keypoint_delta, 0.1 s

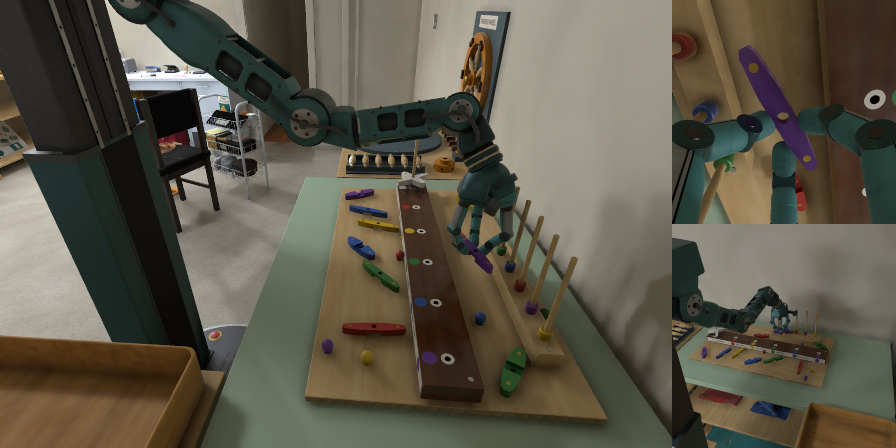R 258 390 573, -1 100 -6, -71 3 70, 19, tips 0 -16 152, 18 10 152, -15 8 151. Base. Camera 476, -1 51 86, 100 1 0

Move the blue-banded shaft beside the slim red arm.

R456491495488500511508498490t500503499i493495496m504500499 B500500500
